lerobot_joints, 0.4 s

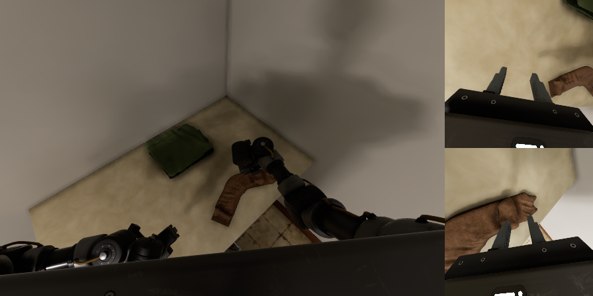R joints 26 2 -24 67 -67 -108 78, 500 -213 879, 7 -49 -87, 12 -86 49, 35. L joints 18 41 -83 130 -25 -89 145, 255 178 911, 38 0 -93, 53 -82 22, 51. Torso joints 944. Base. Head -5 55. Camera 122 -8 1628, 57 -5 -82, -9 -100 0
{"right_j1.pos": 26.1, "right_j2.pos": 2.4, "right_j3.pos": -23.7, "right_j4.pos": 67.5, "right_j5.pos": -66.6, "right_j6.pos": -108.2, "right_j7.pos": 78.4, "right_grip.pos": 32, "left_j1.pos": 18.1, "left_j2.pos": 40.6, "left_j3.pos": -83.3, "left_j4.pos": 130.3, "left_j5.pos": -24.9, "left_j6.pos": -89.3, "left_j7.pos": 145.1, "left_grip.pos": 46, "t1.pos": 943.5, "forward.pos": 0.0, "left.pos": 0.0, "turn_left.pos": 0.0, "pan.pos": -5.1, "tilt.pos": 55.0}

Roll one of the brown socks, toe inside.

{"right_j1.pos": 21.3, "right_j2.pos": 3.5, "right_j3.pos": -3.8, "right_j4.pos": 74.6, "right_j5.pos": -68.3, "right_j6.pos": -100.5, "right_j7.pos": 62.1, "right_grip.pos": 32, "left_j1.pos": 18.3, "left_j2.pos": 40.5, "left_j3.pos": -83.6, "left_j4.pos": 130.1, "left_j5.pos": -25.2, "left_j6.pos": -89.2, "left_j7.pos": 145.6, "left_grip.pos": 46, "t1.pos": 944.2, "forward.pos": -0.1, "left.pos": 0.0, "turn_left.pos": 0.0, "pan.pos": -5.1, "tilt.pos": 55.0}
